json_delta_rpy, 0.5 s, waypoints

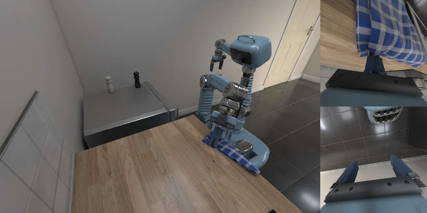R 425 -203 931, 0 0 -100, 0 100 0, 94. L -268 431 932, -25 53 -81, -91 -42 0, 3. Camera -575 806 1405, 77 -33 -55, -41 -91 -4

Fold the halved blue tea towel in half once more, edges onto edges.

{"right": {"position": {"x": -0.2, "y": -0.1, "z": 0.1}}, "left": {"position": {"x": 0.0, "y": 49.3, "z": -3.5}, "rotation": {"roll": 0.0, "pitch": -0.4, "yaw": 0.3}, "grip": 0.00}}
